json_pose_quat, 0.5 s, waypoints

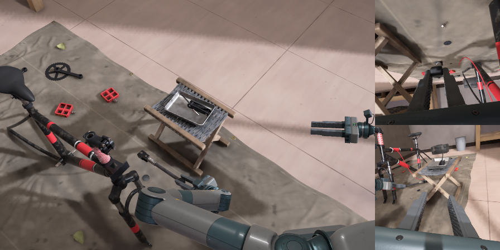R 650 -87 356, 33 91 -26, 85 -41 -33, 45. L 560 478 176, 66 53 -53, -63 78 0, 23. Camera -166 537 1596, 58 -7 -81, -11 -99 1
{"right": {"position": [0.650, -0.087, 0.356], "rotation": [0.430, -0.719, -0.334, -0.432], "gripper": 0.045}, "left": {"position": [0.560, 0.478, 0.176], "rotation": [0.455, -0.291, 0.826, 0.161], "gripper": 0.023}}

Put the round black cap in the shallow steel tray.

{"right": {"position": [0.649, -0.087, 0.355], "rotation": [0.431, -0.718, -0.335, -0.431]}, "left": {"position": [0.570, 0.481, 0.114], "rotation": [0.476, -0.268, 0.822, 0.161], "gripper": 0.014}}
